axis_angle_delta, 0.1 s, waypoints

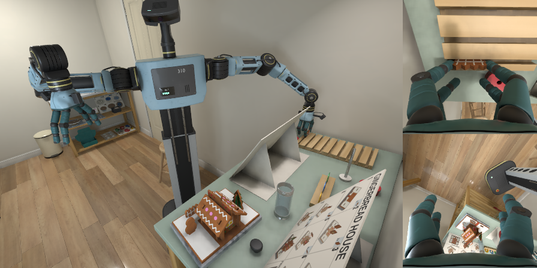R 383 -359 363, 0 0 -100, -86 50 0, 112, tips 19 -66 131, 19 66 131, -19 66 131, -19 -66 131. L 175 725 41, 0 0 -100, 50 -86 0, 52, tips 19 33 131, 19 -34 131, -19 -27 130, -19 26 130. Base. Camera 1040 -96 606, -87 19 -45, 25 96 -8

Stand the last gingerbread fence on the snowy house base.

right position: 0.0 -0.1 0.0; rotation: 0.98 -0.17 -0.05 0.1; thumb: 0.0 0.0 0.0; index: 0.0 0.0 0.0
left position: 0.0 0.0 0.9; gripper: 3.6; thumb: 0.0 -1.0 -0.1; index: 0.0 1.4 -0.2; middle: 0.0 0.7 -0.1; ring: 0.0 -0.7 -0.1
base: 0.0 0.0 0.0
